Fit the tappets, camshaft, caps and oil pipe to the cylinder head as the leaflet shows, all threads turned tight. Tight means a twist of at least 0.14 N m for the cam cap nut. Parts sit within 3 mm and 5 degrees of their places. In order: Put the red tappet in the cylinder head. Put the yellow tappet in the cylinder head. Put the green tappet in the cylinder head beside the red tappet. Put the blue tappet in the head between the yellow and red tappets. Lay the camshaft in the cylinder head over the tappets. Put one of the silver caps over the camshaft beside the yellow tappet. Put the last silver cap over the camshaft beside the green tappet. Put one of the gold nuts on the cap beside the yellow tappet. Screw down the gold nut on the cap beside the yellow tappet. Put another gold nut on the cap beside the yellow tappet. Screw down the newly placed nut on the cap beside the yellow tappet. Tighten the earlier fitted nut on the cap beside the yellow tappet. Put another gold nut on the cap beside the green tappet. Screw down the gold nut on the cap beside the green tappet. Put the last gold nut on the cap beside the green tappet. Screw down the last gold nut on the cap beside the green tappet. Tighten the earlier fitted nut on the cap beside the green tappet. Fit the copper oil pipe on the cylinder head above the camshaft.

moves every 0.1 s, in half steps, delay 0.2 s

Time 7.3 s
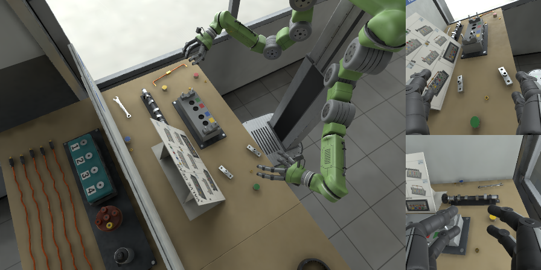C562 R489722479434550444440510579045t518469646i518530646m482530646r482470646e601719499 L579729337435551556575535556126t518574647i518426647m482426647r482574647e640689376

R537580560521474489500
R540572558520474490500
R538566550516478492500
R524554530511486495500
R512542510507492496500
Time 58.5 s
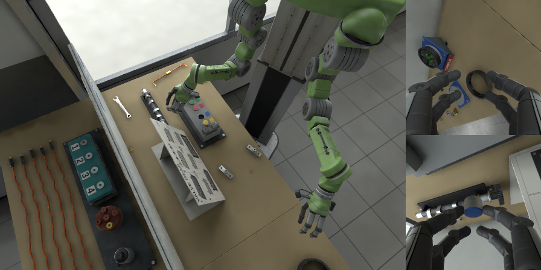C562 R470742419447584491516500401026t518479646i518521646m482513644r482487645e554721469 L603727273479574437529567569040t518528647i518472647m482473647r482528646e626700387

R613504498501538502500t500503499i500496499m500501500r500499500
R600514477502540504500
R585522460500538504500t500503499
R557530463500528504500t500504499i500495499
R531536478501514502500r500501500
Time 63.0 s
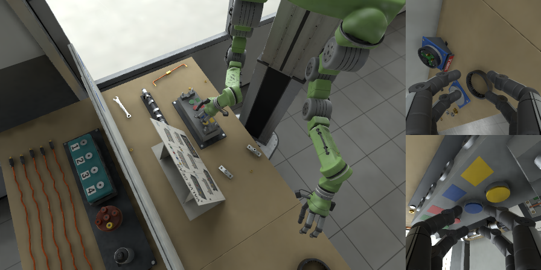C562 R503753414445582515474500403034t518475647i518525647m482517645r482483645e550719479 L603727273479575437529567569040t518528647i518472647m482473647r482528646e626700387

Rm500505501r500495501
hold
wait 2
R503480501
R507460501
R511442499
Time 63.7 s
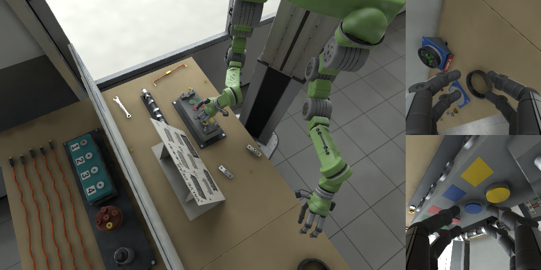C562 R503753414445582515474500403040t518472647i518528647m482528647r482472647e550719479 L603727273479575437529567569040t518528647i518472647m482473647r482528646e626700387

R515436499
R514440497
R511456499
R504474500
hold
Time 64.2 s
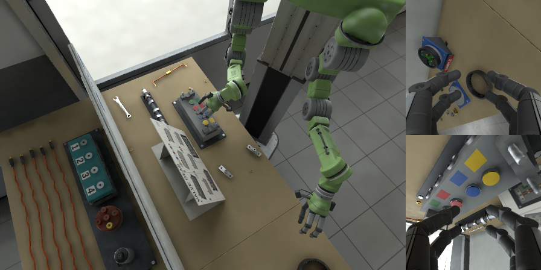C562 R506740413445582515475500403040t518472647i518528647m482528647r482472647e549715476 L603727273479575437529567569040t518528647i518472647m482473647r482528646e626700387

hold
hold
B499500496
B496501485
R502500504 B492502469
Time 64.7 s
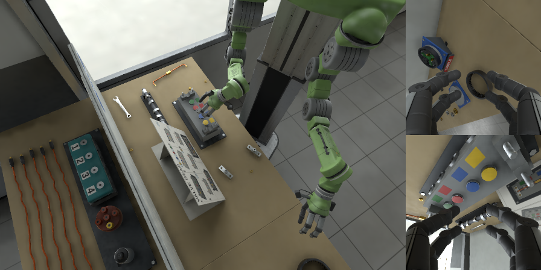C562 R507736413445582515474500403040t518472647i518528647m482528647r482472647e549713475 L603727273479575437529567569040t518528647i518472647m482473647r482528646e626700387

B488503453
B484504441
B482504432
B481505427
B481505426
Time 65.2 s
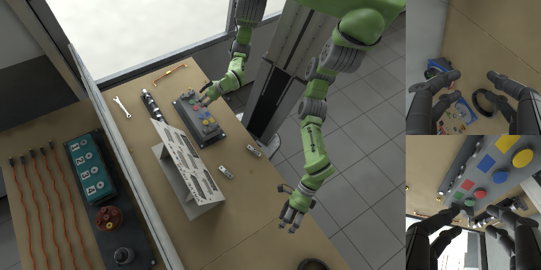C562 R506737431447582523460500408040t518472647i518528647m482528647r482472647e556713485 L581727278470575440539567564040t518528647i518472647m482473647r482528646e622700387

B482505430
B484504438
B487503450
B491502465
B495501481
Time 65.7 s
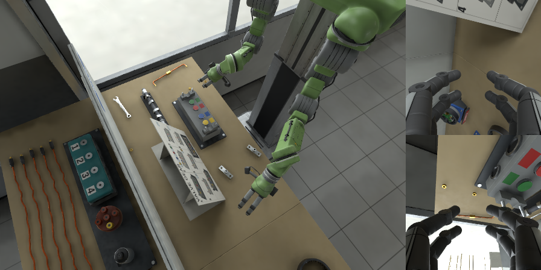C562 R512736460455582535439500421040t518472647i518528647m482528647r482472647e573713500 L547727294457574449553567552040t518528647i518472647m482473647r482528646e612700390

hold
hold
hold
hold
hold
